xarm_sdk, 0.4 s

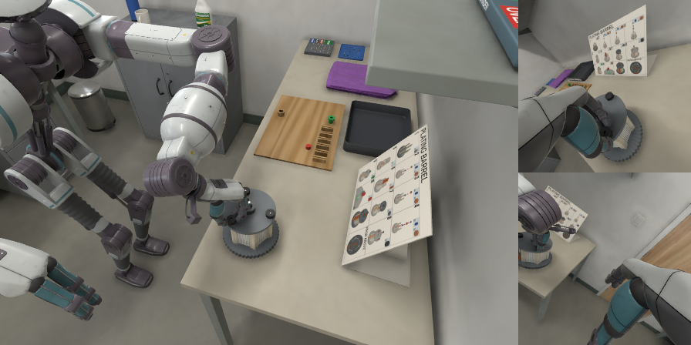R 515 -496 340, 0 0 -100, 100 0 0, 119, tips 21 -14 152, 30 130 154, 6 130 155. L 702 -159 157, 0 0 -100, -64 -77 0, 20, tips 21 -37 154, 34 -78 155, 9 -78 155. Base. Camera 915 -585 844, -20 65 -73, 96 27 -2
right.set_servo_cartesian([515.5, -496.2, 339.9, -180.0, 0.0, 90.0])
right.set_gripper_position(850)
right.move_thumb(21.3, -13.6, 151.9)
right.move_index(30.0, 129.6, 153.6)
right.move_middle(5.7, 130.3, 154.5)
left.set_servo_cartesian([701.6, -159.3, 156.5, 179.9, -0.1, -39.6])
left.set_gripper_position(146)
left.move_thumb(21.3, -37.4, 153.6)
left.move_index(33.6, -78.2, 154.8)
left.move_middle(9.4, -78.3, 154.7)
base.move(0.0, 0.0, 0.0)

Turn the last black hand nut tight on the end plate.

right.set_servo_cartesian([515.3, -496.1, 339.6, -180.0, 0.0, 90.0])
right.move_index(30.0, 129.5, 153.6)
right.move_middle(5.7, 130.2, 154.5)
left.set_servo_cartesian([701.8, -158.9, 155.9, 179.9, -0.1, -40.2])
left.set_gripper_position(18)
left.move_thumb(24.5, -67.6, 142.3)
left.move_index(31.8, -63.4, 150.0)
left.move_middle(8.3, -63.6, 149.0)
base.move(0.0, -0.1, 0.0)
